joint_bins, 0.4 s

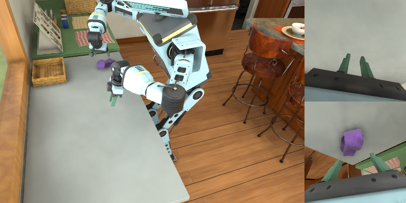R joints 134 41 -123 113 -83 97 3, 411 -301 905, -24 -46 -86, 89 -45 0, 87. L joints 113 62 -86 127 76 -85 64, 453 266 940, 26 -1 -97, 3 100 0, 30. Torso joints 410. Base. Camera 596 1180 1741, -28 -70 -65, -94 33 5

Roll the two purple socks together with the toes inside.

133 149 130 150 113 115 110 193 128 128 128 128 128 128 128 69 128 128 128 128
